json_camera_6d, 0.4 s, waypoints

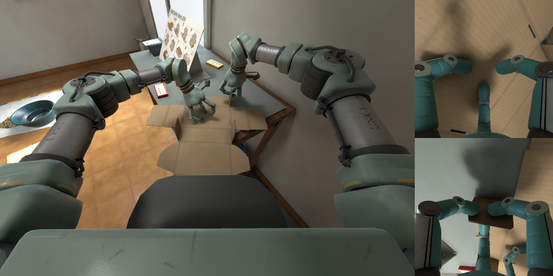R 123 -222 698, 1 38 93, -54 78 -31, 16, tips 0 -17 133, 13 8 132, -14 8 133. L -4 -105 659, 48 63 61, 82 -8 -56, 37, tips 0 27 132, 24 -12 132, -23 -12 132. Base. Head 0 54. Camera 494, 0 -59 -81
{"right": {"position": [0.123, -0.222, 0.698], "rotation": [0.843, 0.496, -0.210, -0.539, 0.783, -0.311], "gripper": 0.016, "thumb": [0.000, -0.017, 0.133], "index": [0.013, 0.008, 0.132], "middle": [-0.014, 0.008, 0.133]}, "left": {"position": [-0.004, -0.105, 0.659], "rotation": [0.307, -0.772, 0.556, 0.824, -0.077, -0.562], "gripper": 0.037, "thumb": [0.000, 0.027, 0.132], "index": [0.024, -0.012, 0.132], "middle": [-0.023, -0.012, 0.132]}, "base": [0.000, 0.000, 0.000], "head": [-0.003, 0.937]}

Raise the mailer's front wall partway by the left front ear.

{"right": {"position": [0.122, -0.221, 0.700], "rotation": [0.842, 0.496, -0.210, -0.539, 0.782, -0.312], "gripper": 0.003, "thumb": [0.000, -0.009, 0.133], "index": [0.007, 0.005, 0.132], "middle": [-0.008, 0.004, 0.132]}, "left": {"position": [-0.004, -0.102, 0.663], "rotation": [0.307, -0.770, 0.559, 0.825, -0.078, -0.560], "gripper": 0.039, "thumb": [0.000, 0.027, 0.132], "index": [0.024, -0.014, 0.133], "middle": [-0.024, -0.014, 0.133]}, "base": [0.000, 0.000, 0.000], "head": [-0.006, 0.936]}
